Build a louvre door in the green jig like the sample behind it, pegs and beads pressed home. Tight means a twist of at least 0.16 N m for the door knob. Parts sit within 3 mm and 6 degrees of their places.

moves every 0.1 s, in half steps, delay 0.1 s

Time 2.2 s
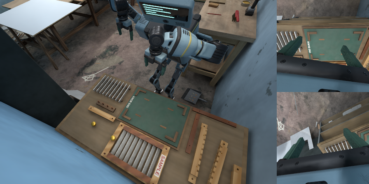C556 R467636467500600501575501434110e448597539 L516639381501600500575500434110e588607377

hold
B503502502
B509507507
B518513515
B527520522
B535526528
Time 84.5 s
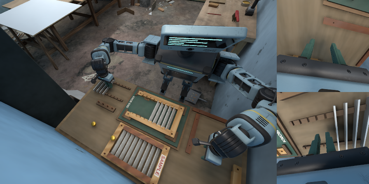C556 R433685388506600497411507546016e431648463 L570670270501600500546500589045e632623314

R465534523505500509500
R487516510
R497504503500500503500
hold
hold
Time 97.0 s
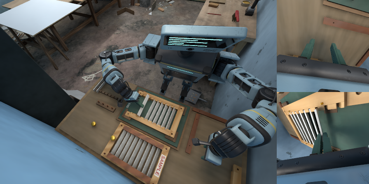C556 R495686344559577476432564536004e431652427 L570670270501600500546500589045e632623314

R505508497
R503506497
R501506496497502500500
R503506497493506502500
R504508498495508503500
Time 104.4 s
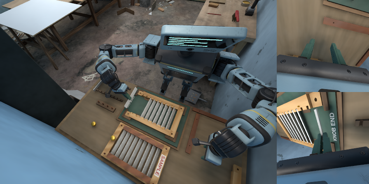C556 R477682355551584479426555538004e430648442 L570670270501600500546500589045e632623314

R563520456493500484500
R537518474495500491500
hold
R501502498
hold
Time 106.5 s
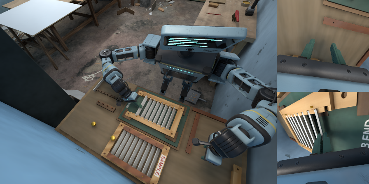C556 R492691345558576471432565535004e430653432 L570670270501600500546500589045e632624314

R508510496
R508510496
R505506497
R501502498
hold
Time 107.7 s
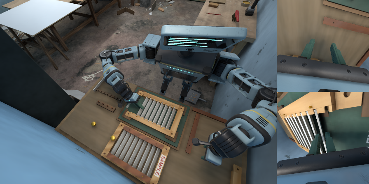C556 R494693344558576471433565535016e431654431 L570670270501600500546500589045e632624314

R460460523502500504500
R438460540505500509500
R420466553507500516500e496474554
R404474565512500520500
R396482572513500522500
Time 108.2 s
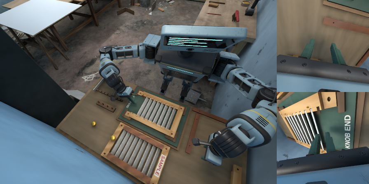C556 R480684352552581473428559537016e430650441 L570670270501600500546500589045e632623314

R392488574512500523500
R392492574514500524500
R392496576515500526500
R389500577515498526500
R389504577514498524500
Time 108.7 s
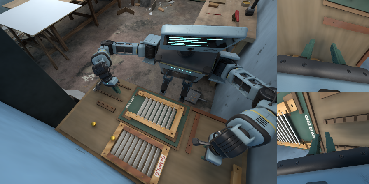C556 R451680372533593483418537543016e430648456 L570670270501600500546500589045e632623314

R389506577514500524500
R389510577514500524500
R392518576514500524500
R394526573514500524500
R410532561510500522500
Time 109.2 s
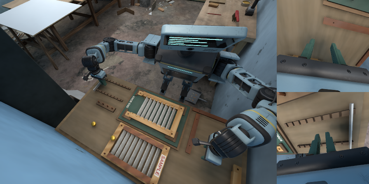C556 R421682392512599494412514545016e432649468 L570670270501600500546500589045e632623314

R438540542507500516500
R465534523505500509500
R485516508
hold
hold
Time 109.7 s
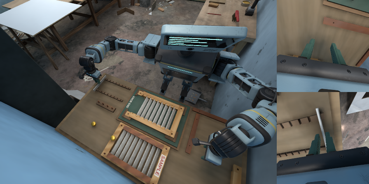C556 R407690402501600500411501546016e434651473 L570670270501600500546500589045e632623314

R501514498502500501500
R501526498
R500530500
R499524502
R500514500
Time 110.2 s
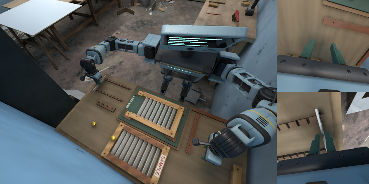C556 R407694402500600501411500546016e434651473 L570670270501600500546500589045e632623314

hold
hold
hold
R500500500502498501484
hold
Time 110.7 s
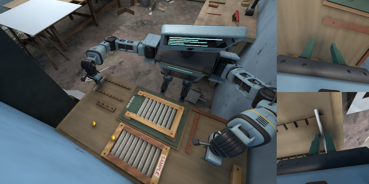C556 R407696402500600501411500546014e434651473 L570670270501600500546500589045e632623314

R500500500500500500500
hold
R500490500
R500474500
R511460493498500499500
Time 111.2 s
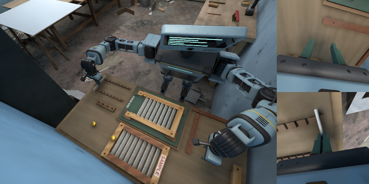C556 R407695402500600501411499545004e434651473 L570670270501600500546500589045e632623314

R527454481496500492500
R552454463494500485500
R577462445491500480500
R593472432490498478500
R599480429489498475500
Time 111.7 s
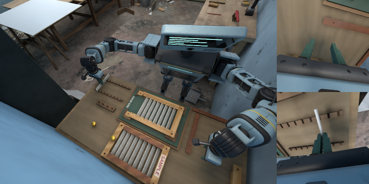C556 R420684393511599496412512545004e433650468 L570670270501600500546500589045e632623314

R603488427488500474500
R603492427488500474500e491496464
R603494427488500474500e491496461
R602498428488500474500e493500458
R602502428489500473500
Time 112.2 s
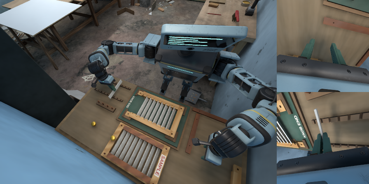C556 R448681374534593486417536542004e430649457 L570670270501600500546500589045e632623314

R603504427488498474500
R599508429488498474500
R596512432489500475500
R584518443491502480500e500510456
R563520456492500485500
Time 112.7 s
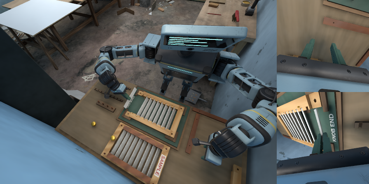C556 R475683355554581479428558537004e429652443 L570670270501600500546500589045e632623314

R537516474494500492500
hold
R501502498
hold
hold
R501502498500500497500
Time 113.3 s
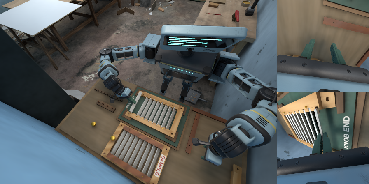C556 R482686351558577476431563535004e430654438 L570670270501600500546500589045e632623314

R503506497
R503510497
R505510497
R505508497
R504506495501500498500
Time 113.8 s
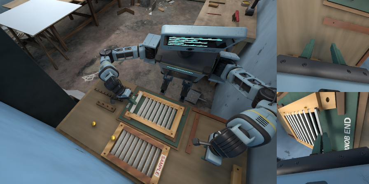C556 R483687350560577476432564535004e430655437 L570670270501600500546500589045e632623314

R501506496500502500500
R503506497495506503500
R504506498493506505500
R507508498
R507508495
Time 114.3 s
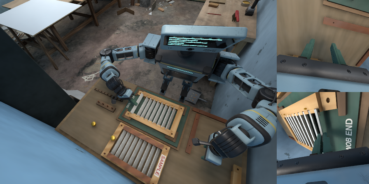C556 R485689349558577472432564535004e430655438 L570670270501600500546500589045e632623314

R507510495
R507508498
R507508498
R507508495
R507510495
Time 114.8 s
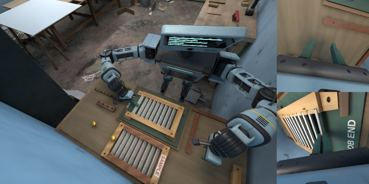C556 R486691348557577472432564535004e430656437 L570670270501600500546500589045e632623314

R507510498
R506506499
R503502500
hold
hold
R500502500500500500512
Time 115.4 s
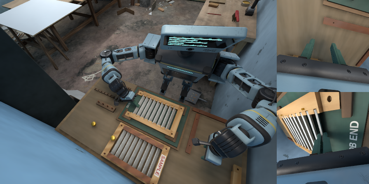C556 R488693348557577472432564535004e430657436 L570670270501600500546500589045e632623314

hold
hold
hold
R493490502
R480472509
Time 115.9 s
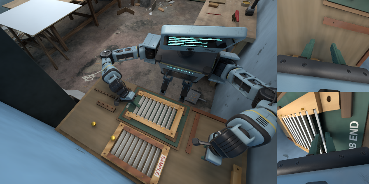C556 R488693348557577472432564535016e430657436 L570670270501600500546500589045e632623314

R472462515505500507500
R476468514512500523500
R482472509520500538500
R486472507526500547500
R488470505527500552500e516442428
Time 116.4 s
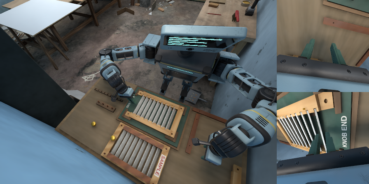C556 R481684351541589480421545541016e430651434 L570670270501600500546500589045e632623314

R491468505527500552500
R495470503524500546500
R496480502517500535500
R497486500510500522500
hold
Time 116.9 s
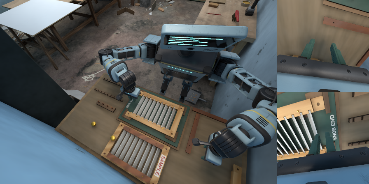C556 R479677352501600500411501546016e436638416 L570670270501600500546500589045e632623314

hold
hold
hold
B500499497
B501495486
B502490471
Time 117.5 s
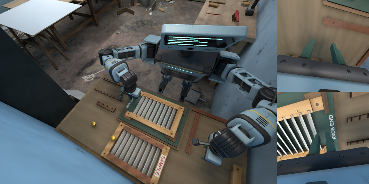C556 R479677352499600501411499546016e437637415 L569670270501600500547500588045e632623314

B503485455
B504480443
R499500502 B504477435
B504476432
B504477433
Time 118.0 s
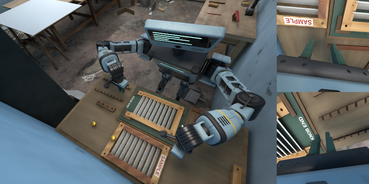C556 R457677373500600501421499561016e427637442 L532670277501600500562500579045e601623309

B503478438
B503481447
B503486460
B502492475
hold
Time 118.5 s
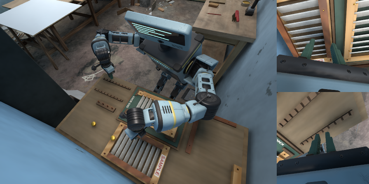C556 R435677405500600500436500577016e421637478 L488670295501600499577500564045e562623311

hold
hold
hold
hold
L523492488500490500503
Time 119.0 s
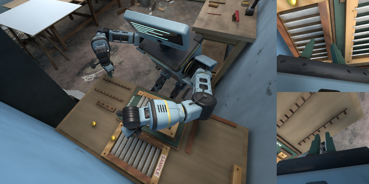C556 R435677407500600501437499578016e421637481 L485670296500600500578500563045e560623311

L549486473500480500500
L576484459500468500500
L594488450500460500500
L603492445500456500500
L606494442500454500500e590504489
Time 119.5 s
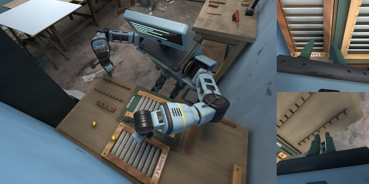C556 R435677407500600501437499578016e421637481 L500667288500600499562500578048e574623308

L607496444501454498500e588506495
L606498445501452498500e581512497
L604500444500450500500e577518499
L604502444500450500500e573518503
L606504445501450498500e566518505
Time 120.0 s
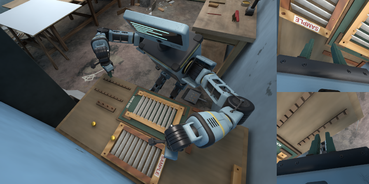C556 R435677407500600501437499578016e421637481 L529667273500600500522500598048e597626306

L606506442500450497500e562526507
L604508444498450499500e551530504
L604510444500448500500e547530506
L604512444500450500500
L606516445500450500500
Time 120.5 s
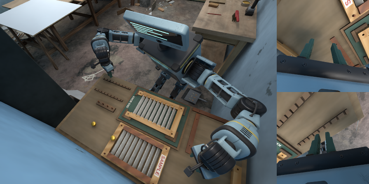C556 R435677407500600501437499578016e421637481 L558668258501600500474500597048e613633308

L604520444500450500500
L603522445498452499500
L600530446500452497500
L599536447501454498500
L594548450500456500500
